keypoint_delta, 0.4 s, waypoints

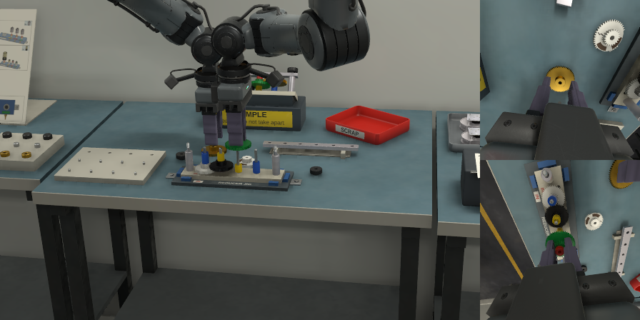R -31 596 1518, 0 100 0, 21 0 98, 18. L -88 654 1679, 0 100 0, -21 0 -98, 34. Base. Camera 693, -2 39 92, 100 4 0

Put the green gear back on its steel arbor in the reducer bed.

R499501500503500518496500483 L500504500499500500499500500 B500500500
